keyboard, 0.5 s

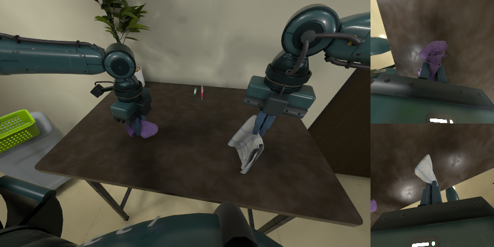R 182 258 255, 0 100 0, 90 0 -44, 3. L -139 327 324, 1 100 -1, 32 0 95, 12. Base. Camera 1156, 0 68 73, 100 0 0

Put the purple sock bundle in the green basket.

R> a6 r30 w19 e18 z2 L> d7 r3 w6 e20 x5
